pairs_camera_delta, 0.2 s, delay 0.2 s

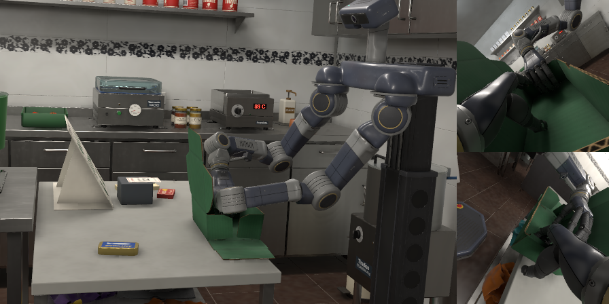R -6 196 2081, -5 99 15, 24 16 -96, 59, tips 15 9 125, 21 83 126, 4 83 126, -13 84 122, -28 86 110. L -31 188 1966, -20 68 71, 16 73 -66, 96, tips 16 6 123, 21 -105 124, 4 -106 125, -13 -107 122, -28 -104 102. Base. Camera 544, 5 -99 -16

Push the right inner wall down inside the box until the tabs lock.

R: position x=+0 y=-58 z=-10 grip=-1 thumb thumb_x=+0 thumb_y=+1 thumb_z=+0 index index_x=+0 index_y=+0 index_z=+0 middle middle_x=+0 middle_y=+0 middle_z=+0 ring ring_x=+0 ring_y=+0 ring_z=+0 little little_x=+0 little_y=+0 little_z=+0 | L: position x=+1 y=+3 z=+2 rotation rx=+0.4 ry=+0.0 rz=-0.2 thumb thumb_x=+1 thumb_y=+3 thumb_z=+0 index index_x=+0 index_y=+0 index_z=+0 middle middle_x=+0 middle_y=+0 middle_z=+0 ring ring_x=+0 ring_y=-1 ring_z=+0 | base forward=+0 left=+0 turn_left=+0.0
